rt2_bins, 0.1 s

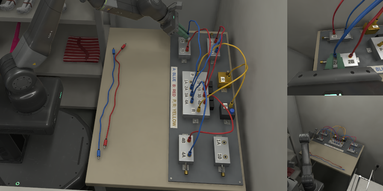R 712 269 877, 70 -1 -71, -1 -100 0, 11. Base. Camera 584 -811 1948, -3 57 -82, 100 5 0

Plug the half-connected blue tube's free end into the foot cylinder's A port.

0 128 127 128 128 128 128 255 128 128 128
